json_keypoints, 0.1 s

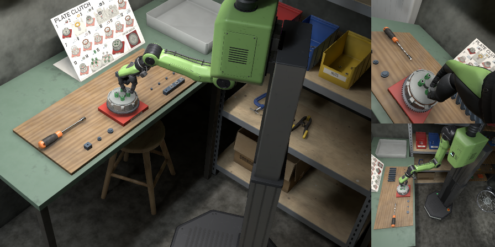R 496 -196 973, 0 0 -100, 99 -12 0, 6, tips 14 32 125, 16 61 127, 7 45 76, -10 41 68. Base. Camera -66 1321 2317, 15 -71 -69, -97 -24 4
{"arm": {"points": [495.8, -196.5, 1093.5, 483.0, -194.9, 973.5, 508.4, -198.1, 973.5], "thumb": [13.7, 32.1, 125.1], "index": [16.5, 60.6, 126.6], "middle": [6.6, 44.9, 75.8], "ring": [-9.9, 41.3, 67.7]}, "base": [0.0, 0.0, 0.000]}

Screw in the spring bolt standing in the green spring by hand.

{"arm": {"points": [496.1, -196.6, 1092.2, 482.3, -194.9, 972.2, 509.5, -198.3, 972.2], "thumb": [16.6, 29.7, 125.1], "index": [15.1, 63.6, 126.6], "ring": [-9.9, 41.3, 66.9]}}
